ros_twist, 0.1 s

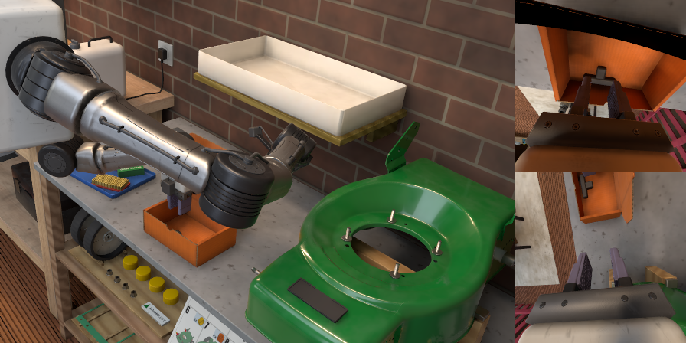R 462 -281 268, -14 48 -86, 96 26 0, 32. L 384 -33 99, 1 0 -100, 25 -97 1, 30. Base. Camera -203 -1199 960, 51 71 -49, 83 -54 8

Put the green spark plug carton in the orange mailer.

right_twist: {linear: {x: 0.000, y: 0.000, z: 0.000}, angular: {x: 0.00, y: 0.00, z: 0.00}}
right_gripper: {position: 0.032}
left_twist: {linear: {x: -0.047, y: 0.239, z: 0.035}, angular: {x: 0.01, y: 0.00, z: -0.32}}
left_gripper: {position: 0.040}
cmd_vel: {linear: {x: 0.000, y: 0.000}, angular: {z: 0.00}}
